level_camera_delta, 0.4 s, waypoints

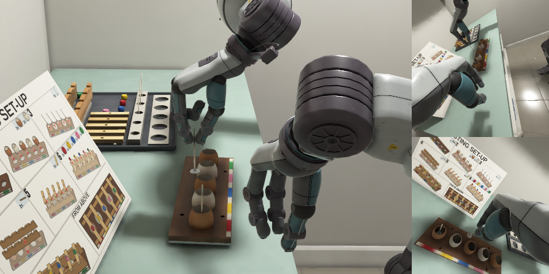R -15 406 997, -7 100 0, -100 -7 5, 0, tips 21 47 153, 25 68 155, 9 55 90. L 110 417 678, 0 100 1, 41 0 -91, 20, tips 21 -38 153, 30 -78 155, 6 -78 154. Base. Camera 559, 1 38 92, 100 -2 0

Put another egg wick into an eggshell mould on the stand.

R514507466500500500501t500501499i500499500m500500500 L500500500500500500501t500500500i500500500m500500500 B500500500
